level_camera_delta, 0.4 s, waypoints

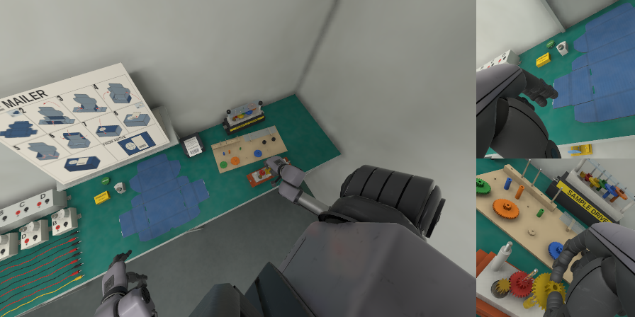R 169 827 255, -1 100 -2, -42 1 91, 2, tips 16 33 108, 22 56 109, 5 45 63, -12 43 56, -28 40 51. L -397 723 -166, 0 100 0, 74 0 -67, 96, tips 15 12 123, 26 -105 124, 5 -106 125, -16 -106 122, -40 -102 103. Base. Camera 1727, 0 93 36, 100 0 0

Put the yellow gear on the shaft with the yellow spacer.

R500506500501499500498t501505498i500495497m500500500r500499500l500500500 L500500500 B500500500
